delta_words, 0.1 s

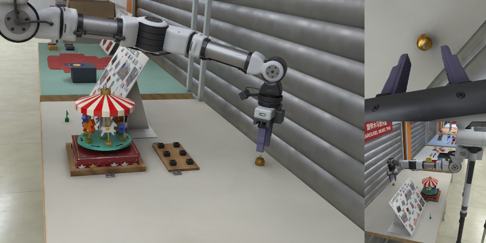R 268 445 1183, 0 100 0, 46 0 89, 46. Base. Camera 509, 2 31 95, 100 -7 0

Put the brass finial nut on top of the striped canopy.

R left 1 down 4 tipaway 0
